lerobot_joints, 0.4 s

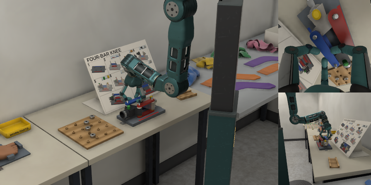R joints 26 -4 110 -37 -89 -115, 322 -192 72, 2 -1 -100, 9 100 -1, 29, tips 0 -22 135, 22 13 136, -18 10 135. Torso joints 811. Base. Camera -185 1736 1052, 22 -88 -42, -97 -24 -1
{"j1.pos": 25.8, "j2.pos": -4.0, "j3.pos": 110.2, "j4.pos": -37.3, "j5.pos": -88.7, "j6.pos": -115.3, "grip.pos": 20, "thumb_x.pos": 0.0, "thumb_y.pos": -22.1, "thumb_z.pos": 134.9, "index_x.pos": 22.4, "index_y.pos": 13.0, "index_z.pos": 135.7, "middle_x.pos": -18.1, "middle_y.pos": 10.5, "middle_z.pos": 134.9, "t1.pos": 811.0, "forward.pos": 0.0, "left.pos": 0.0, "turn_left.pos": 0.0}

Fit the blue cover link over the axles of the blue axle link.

{"j1.pos": 25.8, "j2.pos": -4.4, "j3.pos": 110.1, "j4.pos": -37.3, "j5.pos": -87.9, "j6.pos": -114.7, "grip.pos": 30, "thumb_x.pos": 0.0, "thumb_y.pos": -30.4, "thumb_z.pos": 137.0, "index_x.pos": 26.0, "index_y.pos": 15.0, "index_z.pos": 136.5, "middle_x.pos": -26.6, "middle_y.pos": 15.2, "middle_z.pos": 136.5, "t1.pos": 810.8, "forward.pos": 0.1, "left.pos": 0.0, "turn_left.pos": 0.0}
